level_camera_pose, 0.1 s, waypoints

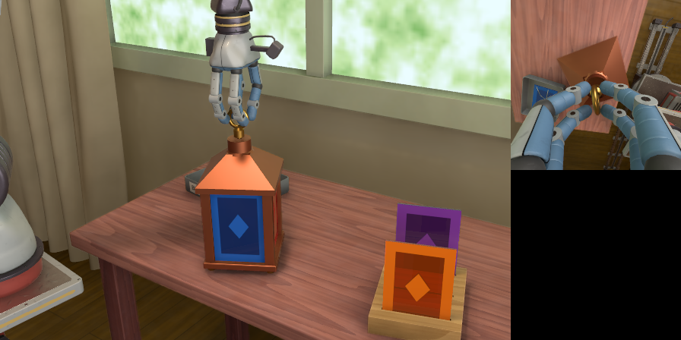R -47 368 1086, 0 100 0, -44 0 -90, 11, tips 18 -14 147, 18 13 147, -18 14 147, -18 -14 147. Base. Camera 658, -2 40 92, 100 4 0
R488592521500600500456500410011t500500500i500500500m500500500r500500500 B500500500

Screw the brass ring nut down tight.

R488587521500600500515500401010t500501500i500499500m500499500 B500501500
